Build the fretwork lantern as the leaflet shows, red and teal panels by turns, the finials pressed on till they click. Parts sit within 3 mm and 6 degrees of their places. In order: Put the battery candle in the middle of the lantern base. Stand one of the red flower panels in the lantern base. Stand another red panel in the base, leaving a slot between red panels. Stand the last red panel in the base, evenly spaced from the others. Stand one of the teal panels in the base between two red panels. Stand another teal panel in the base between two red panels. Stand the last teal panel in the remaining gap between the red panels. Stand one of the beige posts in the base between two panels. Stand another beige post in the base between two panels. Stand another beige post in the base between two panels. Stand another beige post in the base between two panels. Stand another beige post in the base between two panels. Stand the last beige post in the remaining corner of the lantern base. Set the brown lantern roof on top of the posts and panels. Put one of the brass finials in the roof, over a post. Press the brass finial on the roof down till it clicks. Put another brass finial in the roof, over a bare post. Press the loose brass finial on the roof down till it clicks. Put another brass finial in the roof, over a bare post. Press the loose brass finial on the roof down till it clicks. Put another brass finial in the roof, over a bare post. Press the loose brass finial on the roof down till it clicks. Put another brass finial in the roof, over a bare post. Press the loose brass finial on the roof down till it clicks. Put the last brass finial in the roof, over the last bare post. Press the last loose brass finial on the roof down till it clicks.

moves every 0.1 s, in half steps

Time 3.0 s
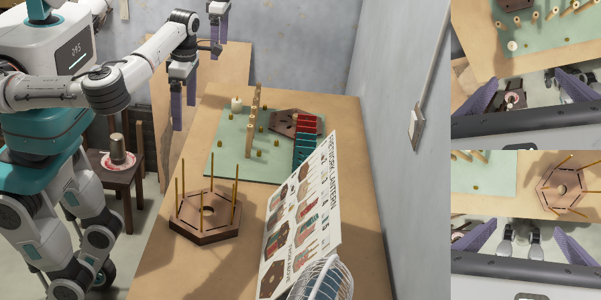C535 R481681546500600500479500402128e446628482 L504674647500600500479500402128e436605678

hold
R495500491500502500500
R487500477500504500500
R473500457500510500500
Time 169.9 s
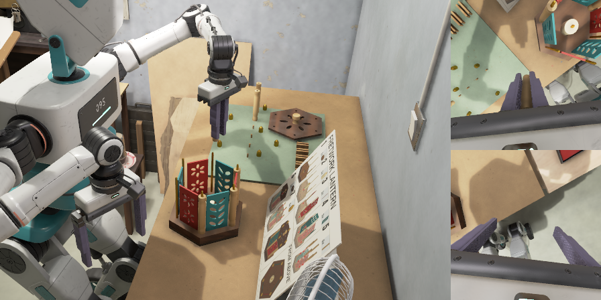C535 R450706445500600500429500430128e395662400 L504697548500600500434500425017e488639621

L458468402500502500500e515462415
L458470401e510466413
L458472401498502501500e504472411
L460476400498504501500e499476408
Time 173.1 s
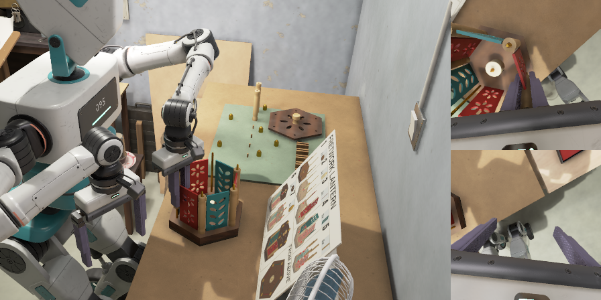C535 R450706445500600500429500430128e395661400 L481720498500600500429500430017e491640572

L500562500
L500542500497500499500
L500526500
hold
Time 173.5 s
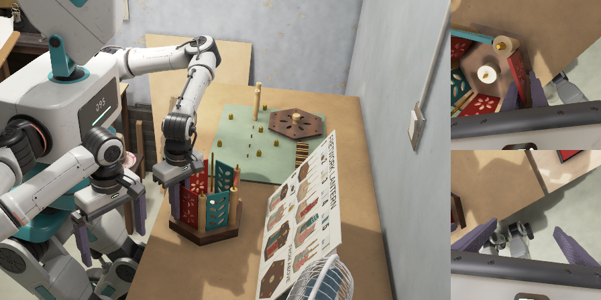C535 R450706445500600500429500430128e395661400 L481727498501600499429500430017e493645572

L500506500
hold
hold
L500500500
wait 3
L500500500500500500510
L500500500500500500509
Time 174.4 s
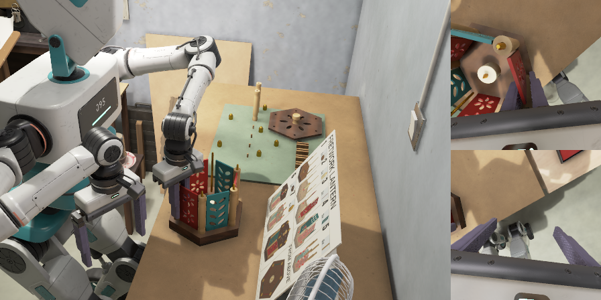C535 R450706445500600500429500430128e395661400 L481727498501600499429500430018e493645572

hold
hold
L500496500
L500484500
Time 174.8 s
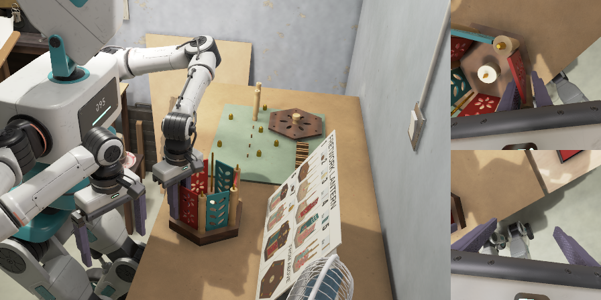C535 R450706445500600500429500430128e395661400 L481727498501600499429500430026e493645572

L500466500
L500444500
L500426500
L500418500
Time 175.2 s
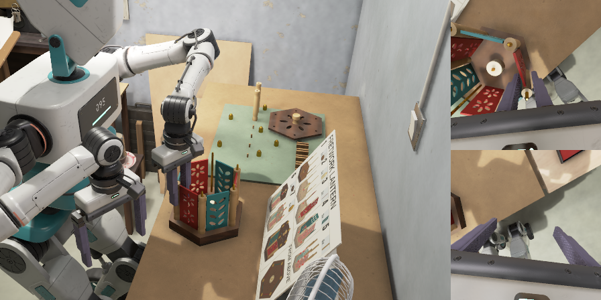C535 R450706445500600500429500430128e395661400 L481713498501600499429500430026e492640573

L500416500e484460502
L502416499e480458499
L505424513502500499507
L517444545
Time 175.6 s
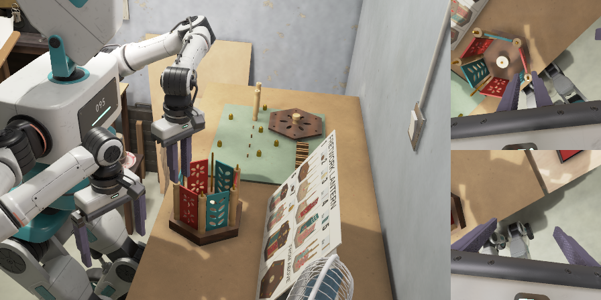C535 R450706445500600500429500430128e395662400 L482696501501600499429500430026e488632575

L531464576501498502500
L538484595
L539496601500498500500e506504599
L539502603502496499500e499506599
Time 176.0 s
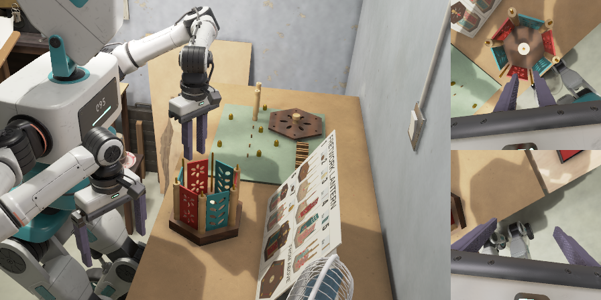C535 R450706445500600500429500430128e395662400 L490693518501600499430499429033e491632594

L539502603e495512594
L541504602503498501500e490518592
L541506602e485522589
L540506600502496499500e481524584
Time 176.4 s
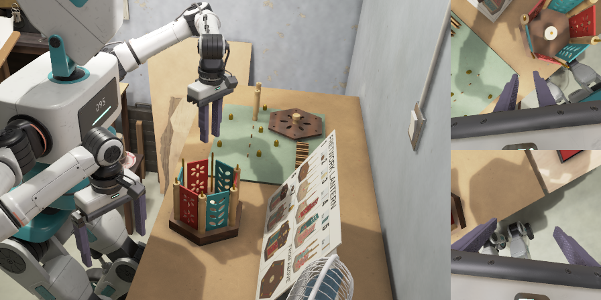C535 R450706445500600500429500430128e395662400 L501694543500600499431500428033e489636615

L539508601e475522580
L539508603503498501500
L539508603503498501500
L540510600
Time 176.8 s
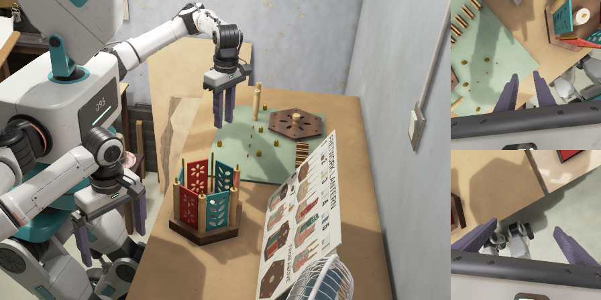C535 R450706445500600500429500430128e395661400 L510696565500600499432500426033e484642632

L540508600500496500500
L541508602e464522552
L541508602502498499500
L539508601502498499500
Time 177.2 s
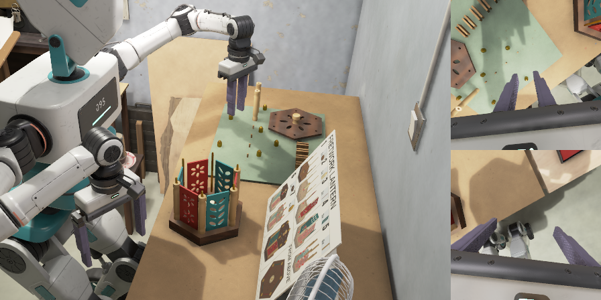C535 R450706445500600500429500430128e395662400 L519697587500600499434499425033e476648645

L539508601502496499500
L541508602
L541508602502498499500
L540508600502496499500e484506515
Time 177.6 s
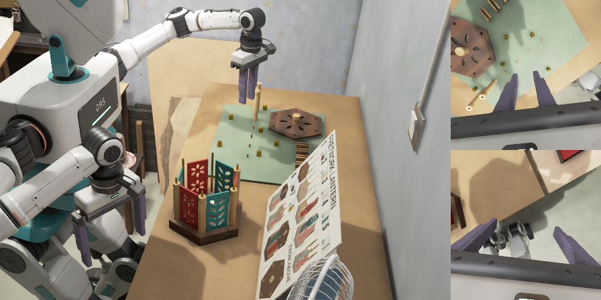C535 R450706445500600500429500430128e395661400 L529699609500600499436499424033e471653651

L540508600e485502512
L541508602502498499500
L538508599502498499500
L535510587
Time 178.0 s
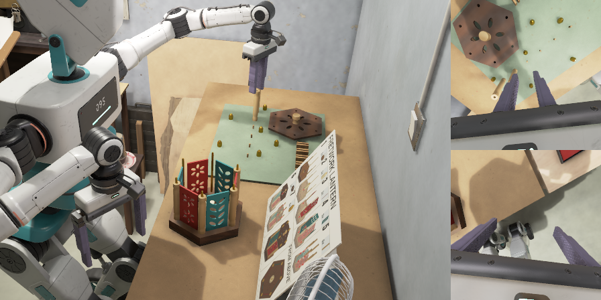C535 R450706445500600500429500430128e395661400 L537701631499600499437499422033e469654653

L528510568504498499500
L519512544
L513510523
hold
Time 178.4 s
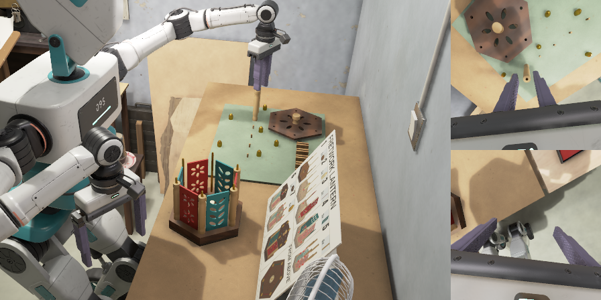C535 R450706445500600500429500430128e395661400 L541703639499600500437500422033e470654652

hold
hold
L500500500
L500504500
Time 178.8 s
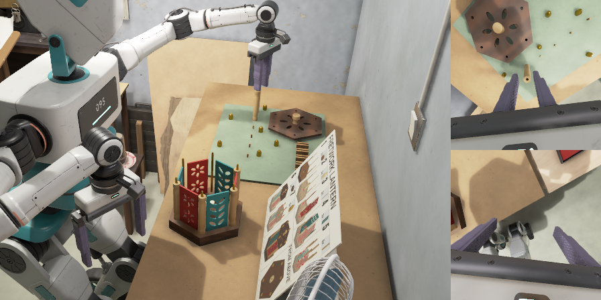C535 R450706445500600500429500430128e395661400 L541704639500600501437500422033e470654652

L497514499499498498500
L496530500
L496548501
L500566500
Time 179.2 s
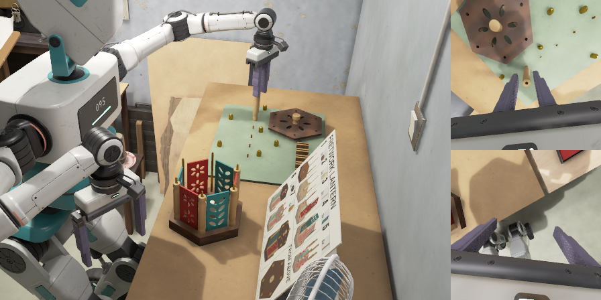C535 R450706445500600500429500430128e395661400 L541712639501600500438501421033e468657654

L502580499e494516507
L500582500
L498572501
L500558500
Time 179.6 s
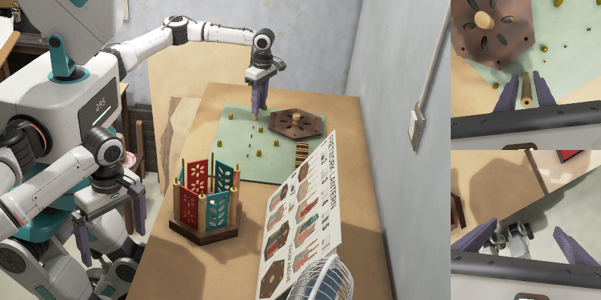C535 R450706445500600500429500430128e395661400 L541728639500600500438500421033e467661655

L500538500
L500522500
hold
L500502500
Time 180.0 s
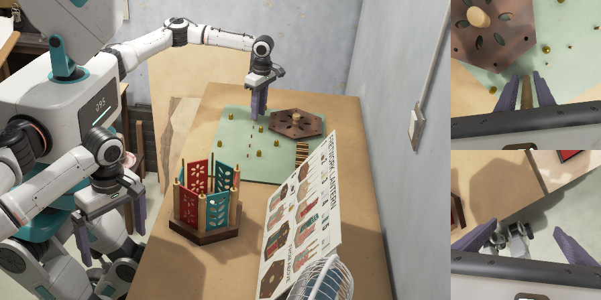C535 R450706445500600500429500430128e395661400 L541733639500600500438500421033e467662656

L500500500500500500467
hold
hold
hold
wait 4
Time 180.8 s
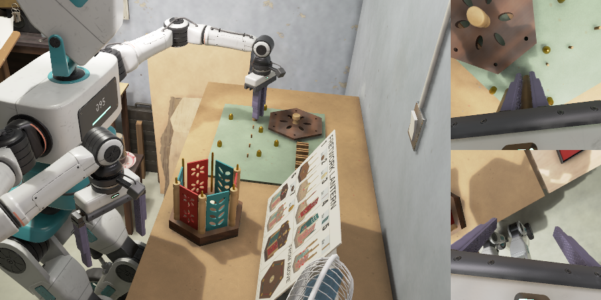C535 R450706445500600500429500430128e395661400 L541733639500600500438500421017e467662656

L500472500
L500446494
L492438469500498500500
L483442440
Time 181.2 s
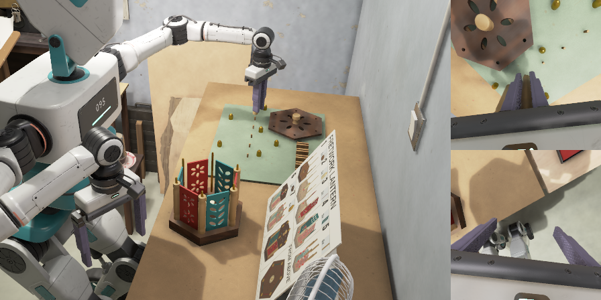C535 R450706445500600500429500430128e395661400 L540725638501600500438501421017e467661656

L476454419501498502500e506480493
L471464406499498503500
L471468402498496501500
L472468404
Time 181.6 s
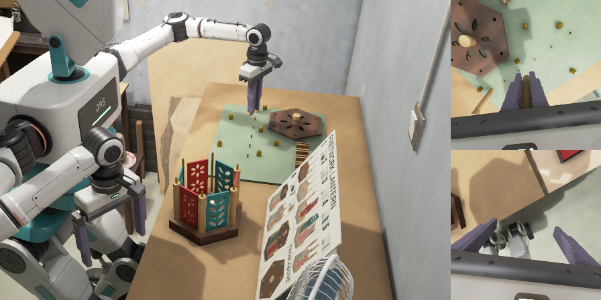C535 R450706445500600500429500430128e395662400 L535716620501600501440501420017e468657654

L472468404498498501500
L471468402499498503500
L471470402499496503500e529472470
L472470404
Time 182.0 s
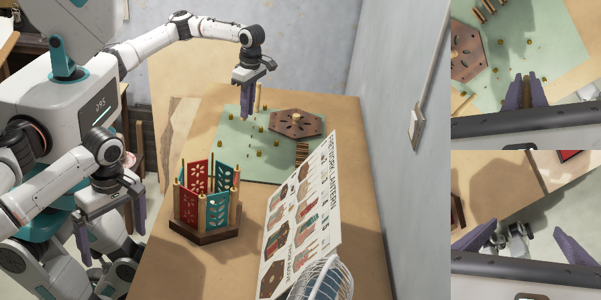C535 R450706445500600500429500430128e395661400 L527708596500600501442501418017e474653648

L472470404498498501500
L472468404498498501500
L471468402498496501500
L471468402e532468445
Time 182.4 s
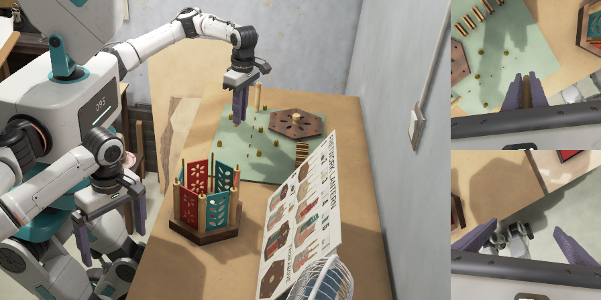C535 R450706445500600500429500430128e395661400 L521702578500600500444500417017e481647638

L472470404500498500500e530460437
L472470404500498500500
L472470404498496501500
L472468404
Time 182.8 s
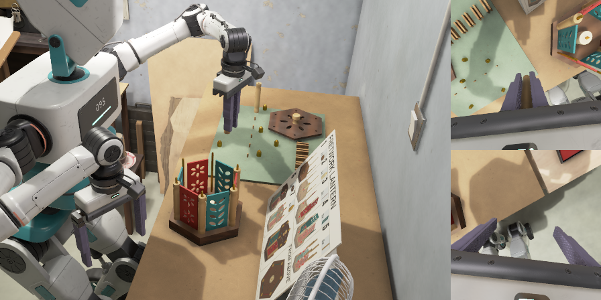C535 R450706445500600500429500430128e395661400 L513694554500600501446501416017e487640623

L474468403498498501500
L474472403500498500500e512468420
L475484413499498498500
L479496429497498499500
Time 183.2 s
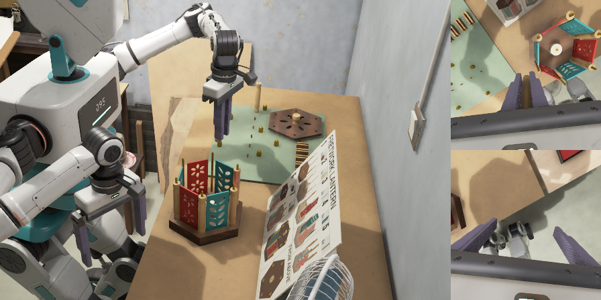C535 R450706445500600500429500430128e395661400 L507689534500600501447501415017e490633606

L485510456498498501500
L495518481
L498514494
hold
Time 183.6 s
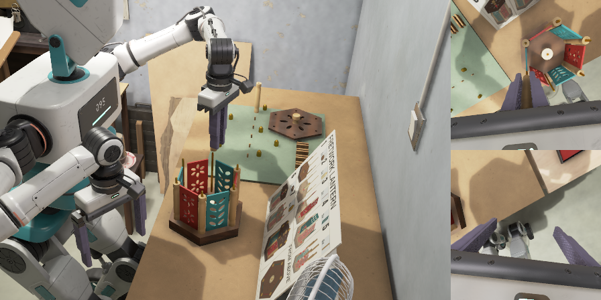C535 R450706445500600500429500430128e395661400 L505691528500600500448500415017e491634601

L501500502
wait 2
L500500500
L500502500
L498504501
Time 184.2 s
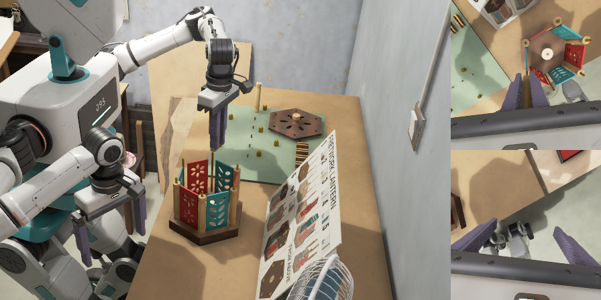C535 R450706445500600500429500430128e395661400 L505691528500600500448500415017e491634601

L498506501
L498506501499500498500
L498506501
L500508500
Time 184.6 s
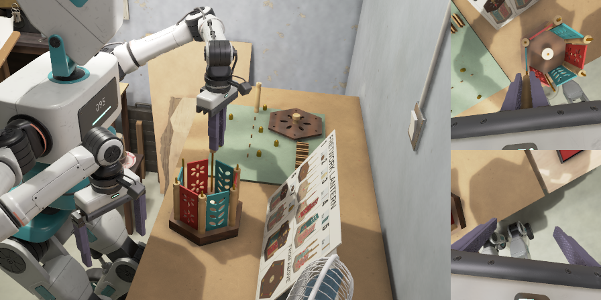C535 R450706445500600500429500430128e395661400 L504692528501600500448500415017e491634602

L500508500
L500508500
L500508500
L500508500
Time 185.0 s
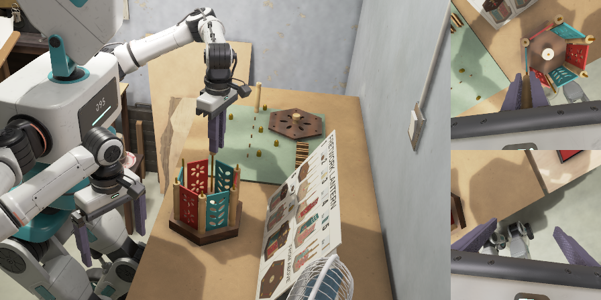C535 R450706445500600500429500430128e395661400 L504694528501600500448500415017e492635602

L500506500
hold
hold
hold
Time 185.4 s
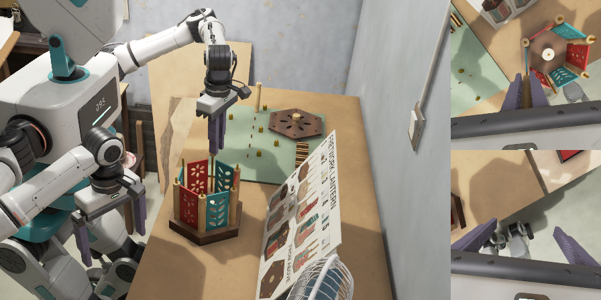C535 R450706445500600500429500430128e395661400 L504695528501600500448500415017e492636602

L500518500
L500540500
L500564500e508520503
L499580498
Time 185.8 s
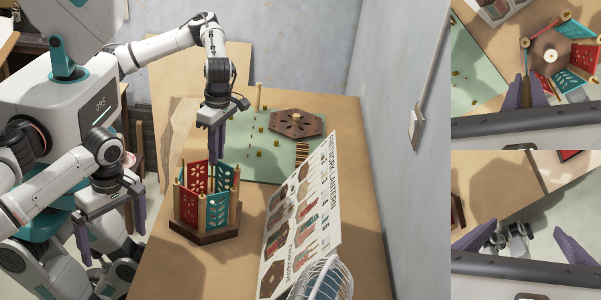C535 R450706445500600500429500430128e395661400 L504706528501600500448501415017e493639602

L499590498
L500588500
L498576501
L498560501
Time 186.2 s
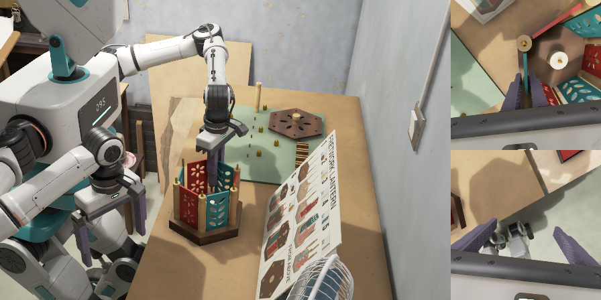C535 R450706445500600500429500430128e395661400 L504722528501600500448500415017e496647602

L498542501e504514499
L499526498e501504497
L499512498
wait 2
L500500500500500500500
hold
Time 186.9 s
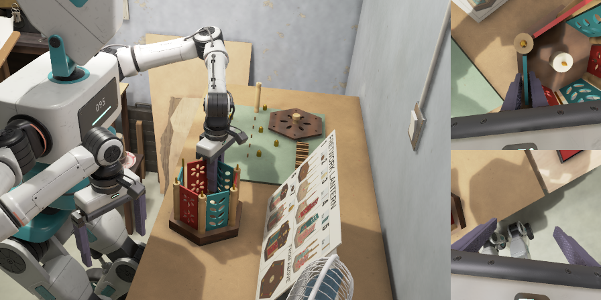C535 R450706445500600500429500430128e395662400 L504728528500600500448500415017e497649602

hold
hold
L500500500500500500510
L500500500500500500509
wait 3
L502500499
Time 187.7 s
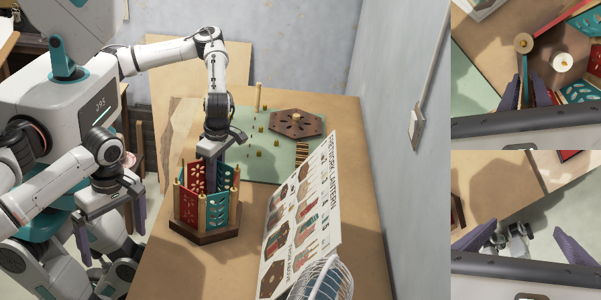C535 R450706445500600500429500430128e395662400 L504728528500600500448500415026e496649602

L502496499
L499484498
L497466499
L498442501
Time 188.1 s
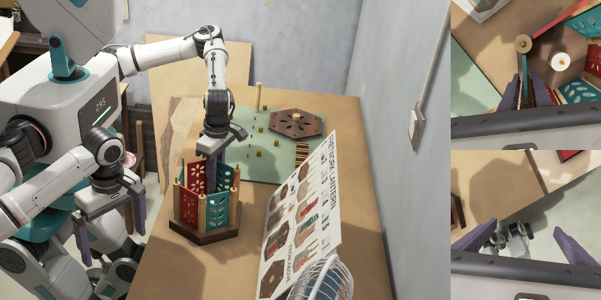C535 R450706445500600500429500430128e395662400 L504724528500600500448500415026e496648602

L501426502
L500418500
L500416500e487460499
L500414500e484458498
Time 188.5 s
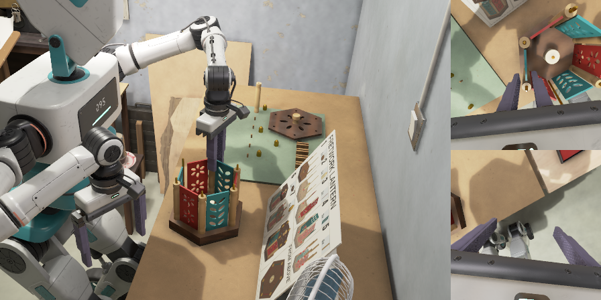C535 R450706445500600500429500430128e395661400 L504707528501600500448500415026e494640603

L503422514500502500507e486466508
L513444546500506500500e486484537
L524466579500512500500e485500566
L527490599501514502500e482514582
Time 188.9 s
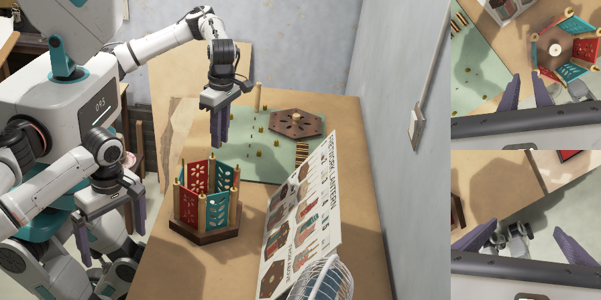C535 R450706445500600500429500430128e395661400 L506694535501600499445500416026e491636610

L527504605501516502500e477522586
L528510607502516499500e474526583
L530508606502516499500e470526578
L528508607503516501500e468526572
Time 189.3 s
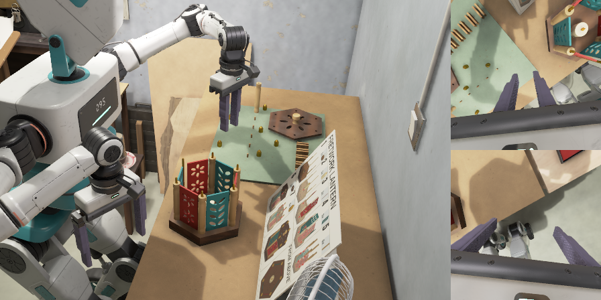C535 R450706445500600500429500430128e395661400 L514695560500600499434500425033e485642629

L531510608502514499500e466528567
L530510606502514499500e462526562
L528508607500516500500
L528508607502516499500
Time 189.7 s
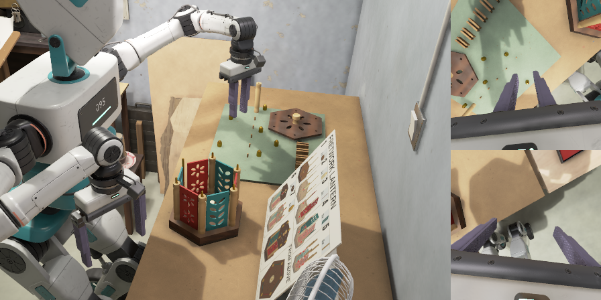C535 R450706445500600500429500430128e395662400 L521697584500600499426499433033e478648643

L530508606502516499500
L530508606503516501500
L530508606502516499500
L528510607502516499500e471512526
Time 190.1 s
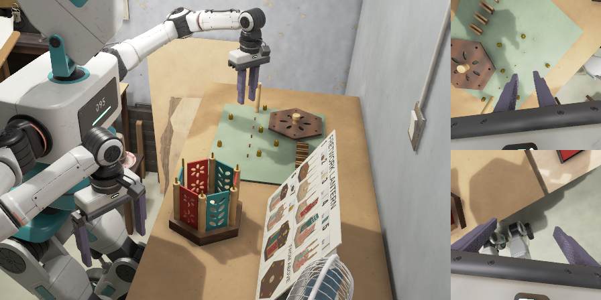C535 R450706445500600500429500430128e395662400 L528698607500600499418499442033e471653651

L528510607502514499500e477506519
L530508606502514499500
L530508606502516499500
L530508606502516499500
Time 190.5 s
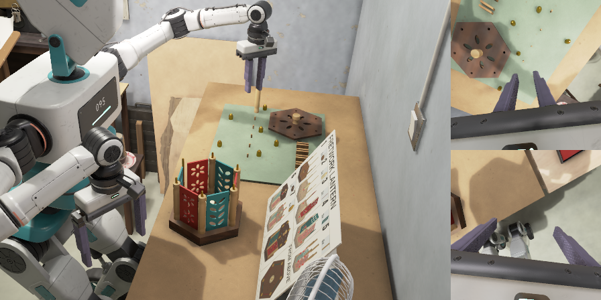C535 R450706445500600500429500430128e395661400 L535701630499600499412499452033e467655655

L529508603502516499500
L527510593502514499500
L524512574501512497500
L516512547
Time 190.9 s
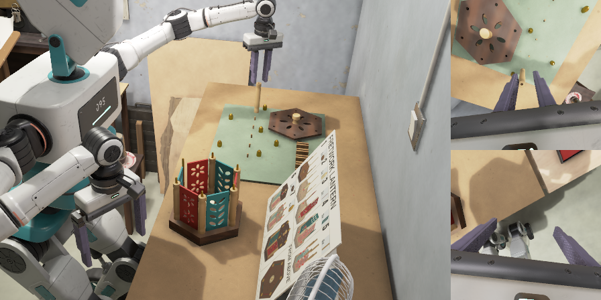C535 R450706445500600500429500430128e395661400 L541703650499600498408499462033e469656654

L509510524504504499500
L505506509
L503502501
hold
